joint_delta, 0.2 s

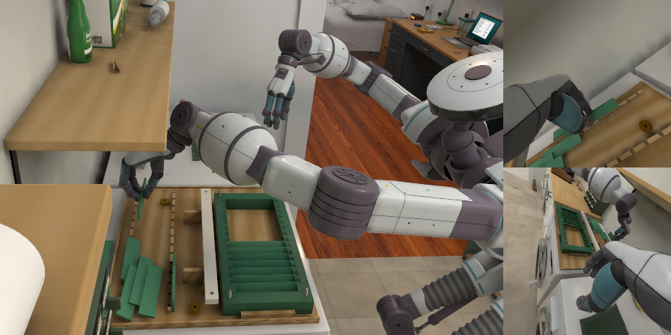R joints 98 88 -36 118 115 -78 -20, 557 -398 197, 0 0 -100, 59 81 0, 56, tips 21 19 153, 34 96 154, 9 96 155. L joints 138 14 -97 70 68 -67 58, 968 -84 117, 6 3 -100, -99 9 -6, 0, tips 22 -48 153, 29 -69 154, 6 -69 154. Torso joints 272. Base. Camera 873 1059 825, -14 -87 -48, -99 12 7

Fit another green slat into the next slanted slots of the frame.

R501499501499500498501500t500500500 L509528507547544496420499t503478491i500515494m501508497 T498 B500500500
